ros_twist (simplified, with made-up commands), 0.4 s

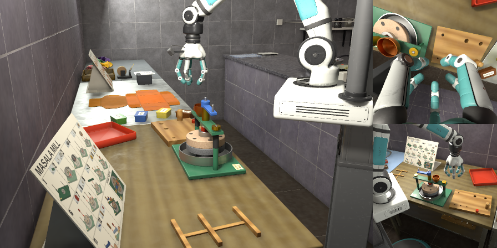R 528 -25 1116, 1 4 -100, -3 -100 -4, 51, tips 0 -34 146, 31 -10 146, 20 27 146, -19 27 146, -32 -11 146. Base. Camera 12 1288 1375, 37 -88 -30, -93 -38 -1

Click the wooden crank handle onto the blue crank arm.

twist: {linear: {x: 0.130, y: -0.185, z: -0.073}, angular: {x: -0.03, y: 0.01, z: 0.00}}
gripper: {position: 0.052}
thumb: {thumb_x: 0.000, thumb_y: 0.000, thumb_z: 0.000}
index: {index_x: 0.000, index_y: 0.000, index_z: 0.000}
middle: {middle_x: 0.000, middle_y: 0.000, middle_z: 0.000}
ring: {ring_x: 0.000, ring_y: 0.000, ring_z: 0.000}
little: {little_x: 0.000, little_y: 0.000, little_z: 0.000}
cmd_vel: {linear: {x: 0.000, y: 0.000}, angular: {z: 0.000}}
